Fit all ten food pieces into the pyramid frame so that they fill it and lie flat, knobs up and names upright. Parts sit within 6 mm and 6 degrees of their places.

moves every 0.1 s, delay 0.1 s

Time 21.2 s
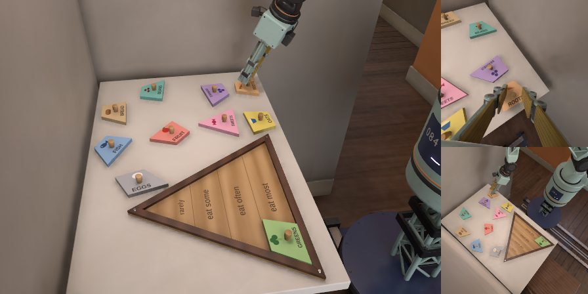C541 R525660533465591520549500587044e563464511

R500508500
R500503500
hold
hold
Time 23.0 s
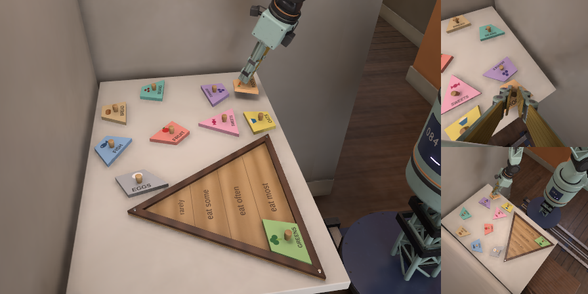C541 R523654522464591520549500587014e561460503

R492495447
R493495447499499500500
R495496447
R496498448498498500500
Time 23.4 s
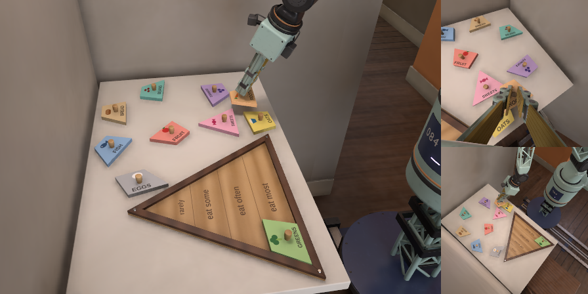C541 R520651498464591521549499587014e555457482

R498498448
R499498447
R501499447499499499500
R502499447
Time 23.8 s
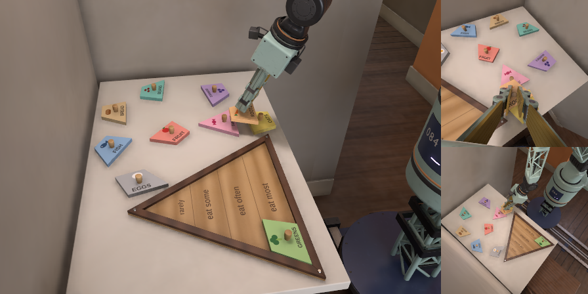C541 R520651475464591520548499588014e551456461

R503499447499499500500
R504500447
R506500447
R507500447499498499500
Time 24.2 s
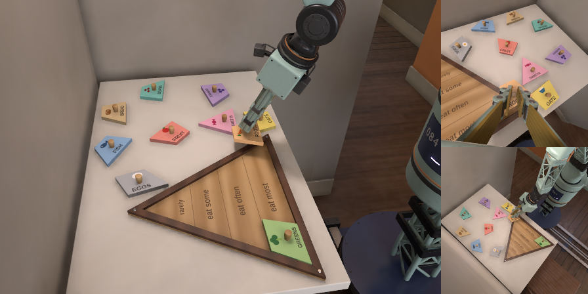C541 R522650449464591520547499588014e550455431

R508500448
R509501448
R510501448
R511502448498499500500
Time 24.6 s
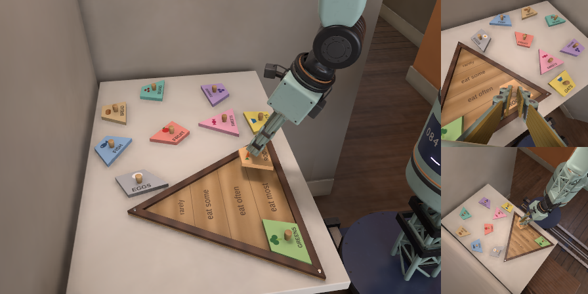C541 R526651429464591520546499589014e553455414

R513502449
R513503450
R512504456499499499500
R511506464
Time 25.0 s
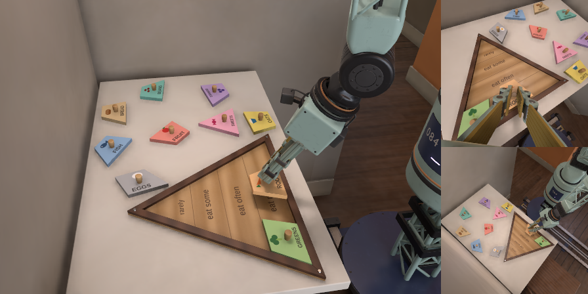C541 R532652407463591520546500589014e560457392

R507508476
R503509486
R501506495
R501501499499499500500
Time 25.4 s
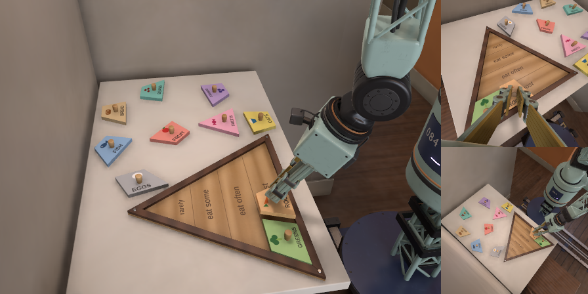C541 R535655398464591519546499589014e563460380

hold
hold
R500504501
R501508501
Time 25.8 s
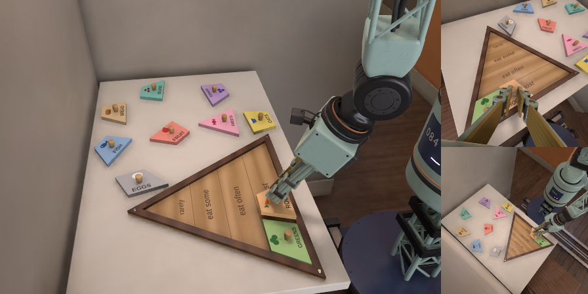C541 R535655398463591518545500589014e563460380

R501510500
R501509500
R501507499
R501506498
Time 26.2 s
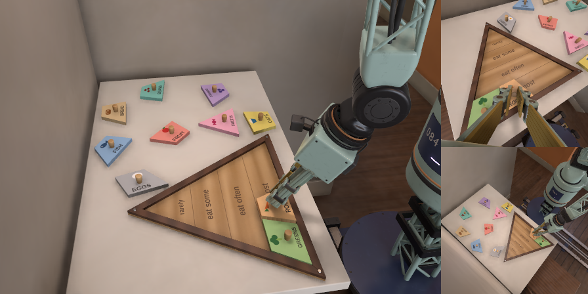C541 R536660398463591518545500589014e560464378

R501503499
R500502500500499500529
hold
hold
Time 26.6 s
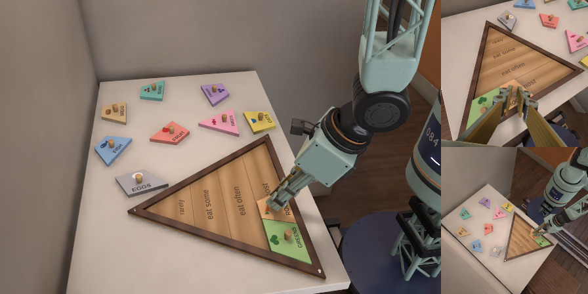C541 R536661397463591518544500590015e559466377

hold
hold
hold
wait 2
R498492502
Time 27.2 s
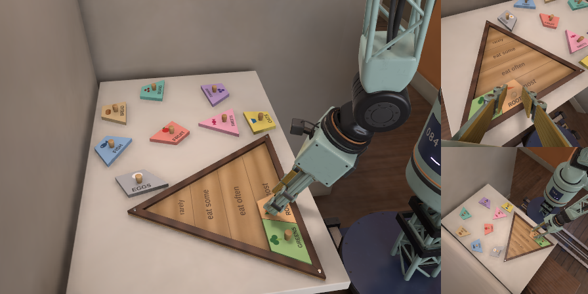C541 R536661397463591518544500590044e559466377

R494483506500499500500
R486481516500496501500
R476486526500492501500
R469490532500490501500
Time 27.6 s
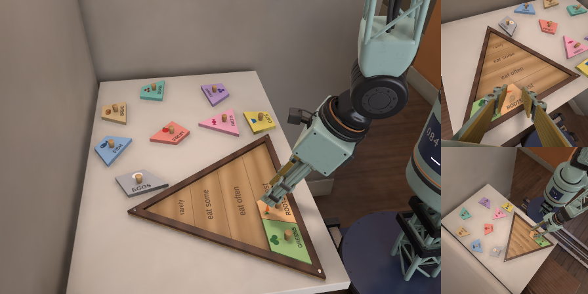C541 R533655401462591517542500591044e560460384

R467492535500490501500
R465495536500490502500
R465496537501490502500
R466497537501489503500
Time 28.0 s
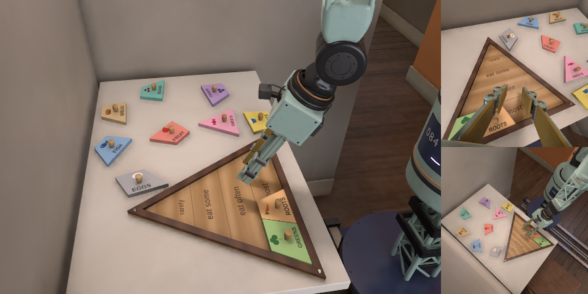C541 R518652415459591511527500596044e554457406

R466498536500489503500
R466499536500490502500
R465498536500490502500
R466499536500489503500
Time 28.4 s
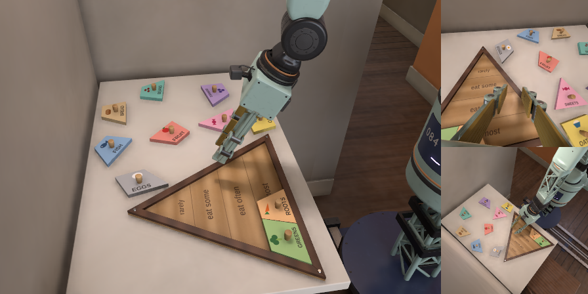C541 R503651431456590505511500599044e549457428

R466499537500490503500
R466500536500490503500
R466500536500490502500
R466501536499490502500
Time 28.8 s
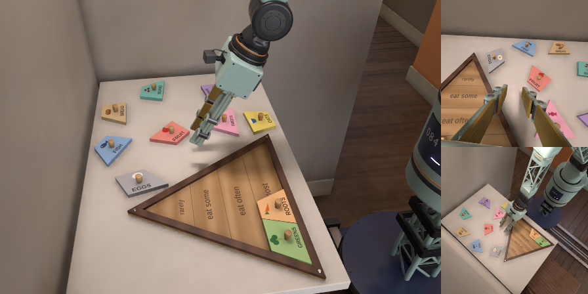C541 R487651447454589498494500600044e546459448

R467501534499490502500
R471502531500491503500
R475503526500492503500
R482505518500495502500
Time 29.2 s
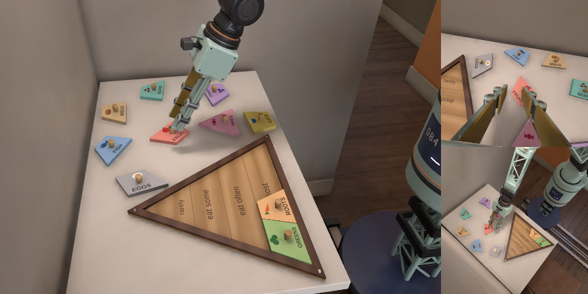C541 R473651462454588490479500598044e544463465

R489506511500497501500
R495503504
hold
R500500500
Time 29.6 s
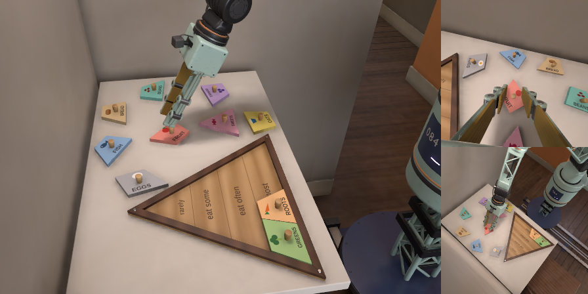C541 R467654468454588487473500596044e543467471

hold
R500501500
R500506500
R500513500
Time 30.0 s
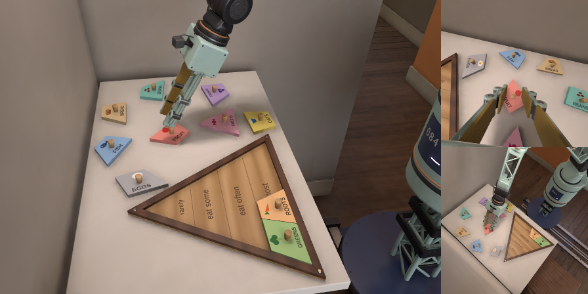C541 R467654468453587487473500596044e542467471

R499517499
R499516500
R500513500
R501509500
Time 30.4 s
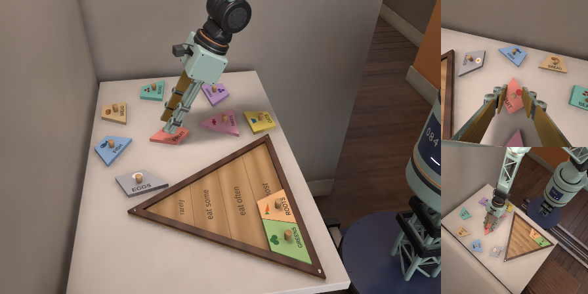C541 R467660467453587487473500596044e538473471

hold
R500501500
hold
R500500500500500500460
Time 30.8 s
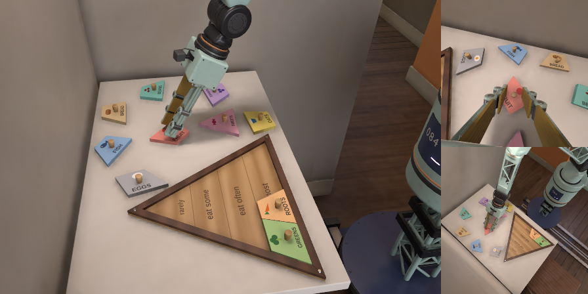C541 R467662467453587487473500596044e537475472

R500499500500500500460
R500500500500500500460
hold
hold
